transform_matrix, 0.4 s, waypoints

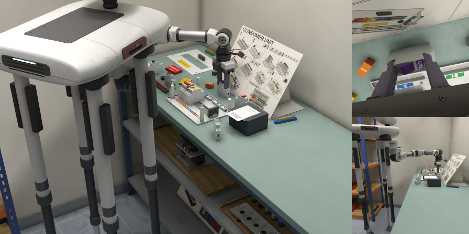R 682 -205 63, 0 0 -100, -53 -85 0, 44. Base. Camera -1208 -1036 1077, 75 43 -50, 48 -87 -3
matrix: 0.846 -0.533 0.000 0.682 -0.533 -0.846 -0.004 -0.205 0.002 0.004 -1.000 0.063; gripper: 0.044
base: 0.000 0.000 0.000

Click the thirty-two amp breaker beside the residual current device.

matrix: 0.911 -0.413 0.000 0.670 -0.413 -0.911 -0.003 -0.200 0.002 0.003 -1.000 0.106; gripper: 0.035
